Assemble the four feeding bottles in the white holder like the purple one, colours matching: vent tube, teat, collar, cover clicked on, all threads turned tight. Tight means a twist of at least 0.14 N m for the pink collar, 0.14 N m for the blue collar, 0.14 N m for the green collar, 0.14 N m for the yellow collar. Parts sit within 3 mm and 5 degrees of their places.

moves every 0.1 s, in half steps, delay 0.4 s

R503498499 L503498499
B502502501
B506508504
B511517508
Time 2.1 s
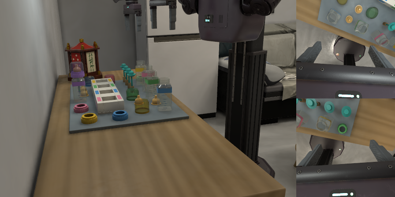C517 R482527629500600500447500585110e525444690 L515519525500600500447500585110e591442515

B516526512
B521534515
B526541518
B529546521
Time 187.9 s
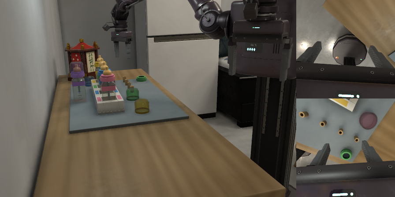C517 R473564613500600500413500549073e544467600 L565542416500600500423500563110e640465430

R552550544500418500500
R540542534499438502500
R527532521499460502500
R515518510502480501500
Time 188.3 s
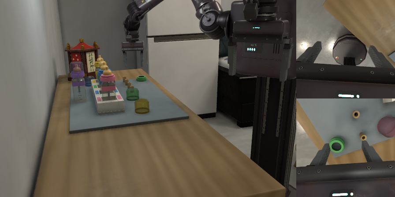C517 R484576622500600500400500490073e548466600 L565542416500600500423500563110e640465430

hold
hold
R502508501500500500500
R503520502
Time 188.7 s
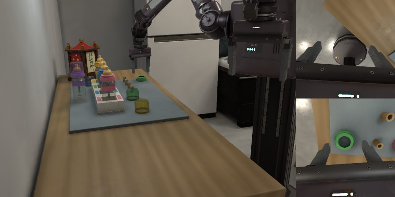C517 R490583627500600500409500458073e548466601 L565542416500600500423500563110e640465430

R502532501
R502538501
R502532501
R503520499
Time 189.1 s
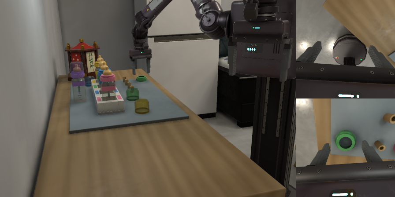C517 R490585628500600500410500457073e547468601 L565542416500600500423500563110e640465430

hold
R503500499
hold
hold
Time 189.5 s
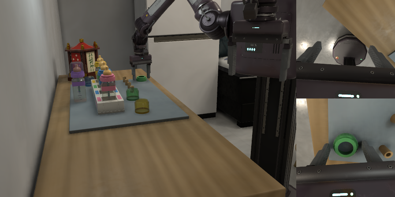C517 R490593628500600500410500457073e544471604 L565542416500600500423500563110e640465430

R503498499500500500478
hold
hold
R502498501
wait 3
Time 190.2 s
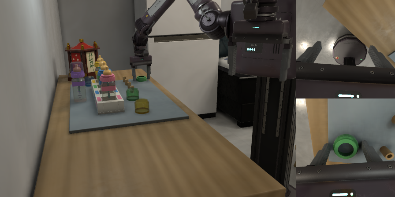C517 R490593628500600500410500457073e544471604 L565542416500600500423500563110e640465430

hold
R503494499500500500494
R503486499
R501476496500494500500
R495468489500482500500
